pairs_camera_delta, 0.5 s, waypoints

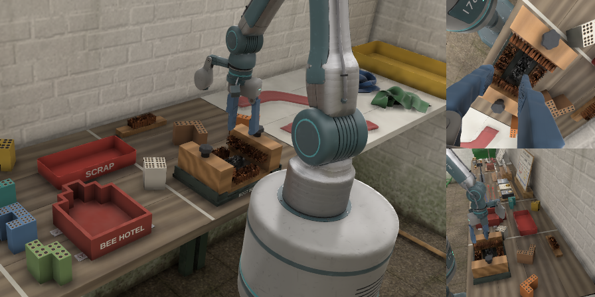R 30 -65 1507, -10 88 47, -89 -29 35, 50. Base. Camera 843, 11 -87 -48

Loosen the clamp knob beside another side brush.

position x=-35 y=+9 z=-25 rotation rx=-6.2 ry=+55.2 rz=+30.3 | base forward=+0 left=+0 turn_left=+0.0
